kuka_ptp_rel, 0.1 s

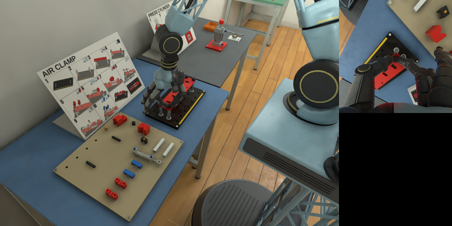R joints 13 33 33 130 -40 31 3, 515 113 950, -4 -4 -100, 66 75 -6, 11, tips 0 -19 176, 30 105 171, 0 15 178, -30 105 171. Torso joints 584. Camera 109 683 1547, 42 -60 -68, -79 -61 5

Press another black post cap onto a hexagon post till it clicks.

GRIP(0.0)
